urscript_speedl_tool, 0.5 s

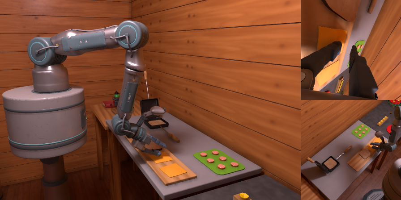R 57 498 1059, 75 58 32, 53 -82 23, 27. Base. Camera 568, 0 24 97, 100 0 0

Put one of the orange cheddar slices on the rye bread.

speedl(in_tool([0.001, -0.021, 0.013, 0.00, 0.00, 0.00]), a=5)
rq_move(180)
set_base([0.000, 0.000, 0.000])
